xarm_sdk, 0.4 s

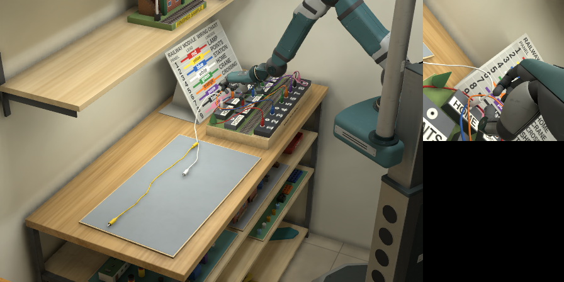R 603 265 954, 36 4 -93, 78 54 32, 11, tips 17 29 106, 18 65 108, 6 44 74. Base. Camera -1200 1541 2102, 71 -47 -52, -55 -84 0
arm.set_servo_cartesian([603.0, 265.4, 953.7, 161.0, 9.6, 121.7])
arm.set_gripper_position(96)
arm.move_thumb(17.4, 28.7, 106.2)
arm.move_index(17.6, 65.3, 107.9)
arm.move_middle(6.0, 43.7, 74.3)
base.move(0.0, 0.0, 0.0)

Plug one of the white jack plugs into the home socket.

arm.set_servo_cartesian([606.9, 259.0, 953.2, 164.0, -12.8, 103.4])
arm.set_gripper_position(94)
arm.move_thumb(17.7, 28.2, 106.2)
arm.move_index(17.5, 65.5, 107.9)
arm.move_middle(5.7, 43.6, 74.7)
